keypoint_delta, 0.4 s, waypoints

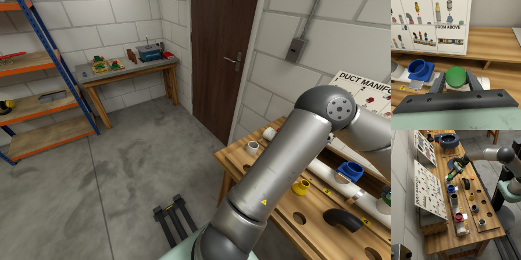R 660 502 230, 55 62 56, 71 0 -70, 50. Base. Camera 647, 0 68 73, 100 0 0

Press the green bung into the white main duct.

R521511501521500485500500492 B500500500
